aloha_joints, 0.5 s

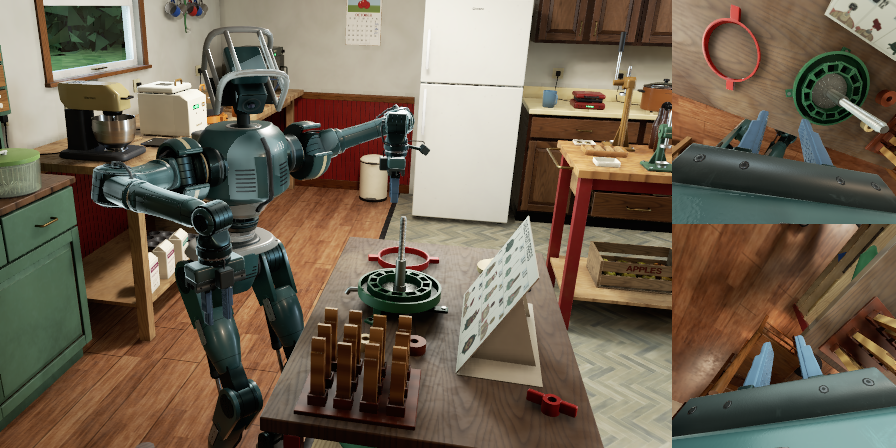R joints 107 55 -109 74 -79 87 18, 532 -400 199, 1 0 -100, 0 100 0, 32. L joints 127 68 -108 120 -70 97 -81, 360 289 282, 1 0 -100, 74 -68 1, 44. Torso joints 412. Base. Camera 1517 -961 799, -70 63 -34, 66 75 2
[2.218, 1.190, -1.882, 2.103, -1.224, 1.701, -1.414, 0.40, 1.866, 0.959, -1.910, 1.300, -1.386, 1.512, 0.310, 0.29, 0.412, 0.000, 0.000, 0.000]

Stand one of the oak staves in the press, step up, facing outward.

[2.218, 1.190, -1.882, 2.102, -1.224, 1.701, -1.414, 0.40, 1.866, 0.959, -1.910, 1.300, -1.386, 1.512, 0.307, 0.29, 0.412, 0.008, -0.014, 0.113]
